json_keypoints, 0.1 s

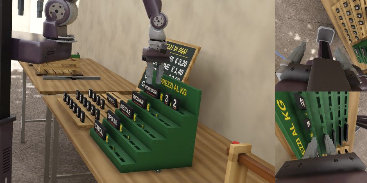R 150 -552 271, 0 -1 -100, -70 71 -1, 28. L 317 146 454, 0 0 -100, 0 -100 0, 94. Base. Camera -1201 -1001 545, 91 34 -22, 37 -92 9
{"right": {"points": [150.3, -550.4, 391.2, 167.2, -569.1, 271.4, 133.6, -535.2, 270.9]}, "left": {"points": [317.2, 145.8, 574.4, 317.1, 89.1, 454.3, 317.0, 203.1, 454.5]}, "base": [0.0, 0.0, 0.000]}

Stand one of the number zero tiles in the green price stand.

{"right": {"points": [171.5, -500.4, 376.1, 188.7, -518.3, 256.3, 155.2, -484.4, 255.9]}, "left": {"points": [317.3, 145.7, 574.4, 317.1, 88.8, 454.4, 317.1, 202.8, 454.5]}, "base": [0.1, 0.1, 0.000]}
